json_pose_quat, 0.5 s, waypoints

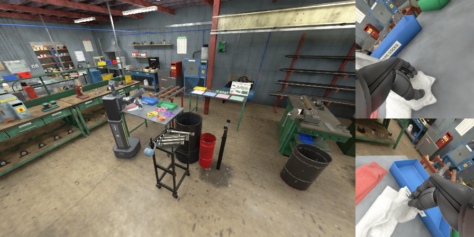R 602 -155 968, 0 0 -100, 100 0 0, 0, tips 13 31 105, 18 43 106, 4 43 106, -11 38 103, -23 40 92. L 446 -213 833, 1 1 -100, -94 35 0, 40, tips 12 -13 104, 17 -66 106, 3 -65 105, -11 -66 102, -23 -68 92. Base. Camera -1776 -1368 1990, 85 15 -51, 16 -99 -2
{"right": {"position": [0.602, -0.155, 0.968], "rotation": [0.000, -0.708, -0.706, 0.001], "gripper": 0.000, "thumb": [0.013, 0.031, 0.105], "index": [0.018, 0.043, 0.106], "middle": [0.004, 0.043, 0.106], "ring": [-0.011, 0.038, 0.103], "little": [-0.023, 0.040, 0.092]}, "left": {"position": [0.446, -0.213, 0.833], "rotation": [0.004, -0.572, 0.820, 0.001], "gripper": 0.040, "thumb": [0.012, -0.013, 0.104], "index": [0.017, -0.066, 0.106], "middle": [0.003, -0.065, 0.105], "ring": [-0.011, -0.066, 0.102], "little": [-0.023, -0.068, 0.092]}, "base": [0.000, 0.000, 0.000]}

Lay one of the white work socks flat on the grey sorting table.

{"right": {"position": [0.602, -0.155, 0.967], "thumb": [0.017, 0.066, 0.086], "index": [0.015, 0.024, 0.095], "middle": [0.004, 0.033, 0.100]}, "left": {"position": [0.446, -0.213, 0.830], "rotation": [0.004, -0.572, 0.820, 0.002], "gripper": 0.030, "thumb": [0.012, -0.019, 0.105], "index": [0.017, -0.060, 0.105], "middle": [0.003, -0.061, 0.105], "ring": [-0.011, -0.061, 0.102], "little": [-0.023, -0.065, 0.092]}}
